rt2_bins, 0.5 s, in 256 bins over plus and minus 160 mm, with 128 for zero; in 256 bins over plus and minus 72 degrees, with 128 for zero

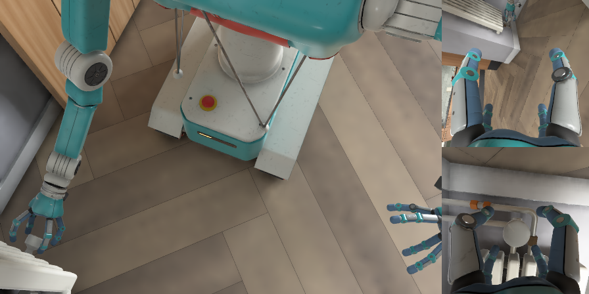R 661 -332 153, 93 -3 -37, 26 78 57, 90, tips 0 -52 123, 51 0 124, 0 51 123, -51 0 123. L 358 468 366, 51 -77 -39, -85 -36 -39, 126, tips 0 73 123, 73 0 123, 0 -73 123, -73 0 123. Camera 615 174 1295, -30 -13 -94, -38 93 -1

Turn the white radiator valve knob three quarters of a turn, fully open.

0 102 128 132 120 129 132 73 128 128 128 128 128 128 128 128 128 128 128 128 128 128 128 128 128 128 0 128 128 128 128 128 128 128 128 128 128 128 128
